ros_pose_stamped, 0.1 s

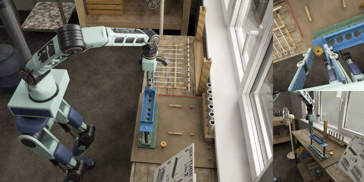R 552 114 1005, 1 0 -100, -8 -100 0, 35. Base. Camera 637 -850 2017, -11 66 -74, 99 12 -4
pose: {position: {x: 0.5522, y: 0.1138, z: 1.0046}, orientation: {x: -0.999, y: 0.039, z: -0.003, w: 0.002}}
gripper: {position: 0.0352}
base: {forward: 0.0000, left: 0.0000, turn_left: 0.000}

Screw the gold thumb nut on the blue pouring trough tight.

pose: {position: {x: 0.5523, y: 0.1138, z: 1.0045}, orientation: {x: -0.999, y: 0.039, z: -0.003, w: 0.002}}
gripper: {position: 0.0132}
base: {forward: 0.0000, left: 0.0002, turn_left: 0.000}
